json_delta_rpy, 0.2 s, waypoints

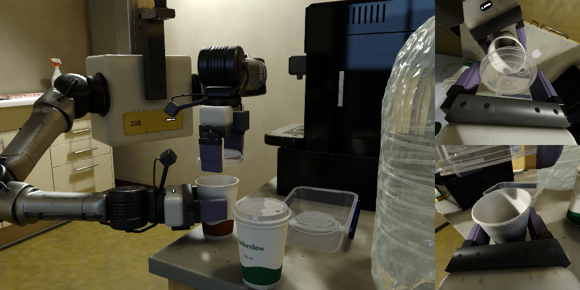R 603 -130 828, 49 87 0, 87 -49 0, 67. L 611 -123 915, 0 0 -100, -48 88 0, 91. Base. Camera 1168 -543 1086, -79 58 -20, 59 81 -2

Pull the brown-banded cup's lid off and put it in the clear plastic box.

{"right": {"position": {"x": -0.3, "y": -0.3, "z": -0.1}, "rotation": {"roll": 0.1, "pitch": -0.1, "yaw": 0.0}, "grip": 1.00}, "left": {"position": {"x": 15.4, "y": 26.6, "z": -1.2}, "rotation": {"roll": 1.7, "pitch": 0.1, "yaw": 0.3}, "grip": 0.88}}
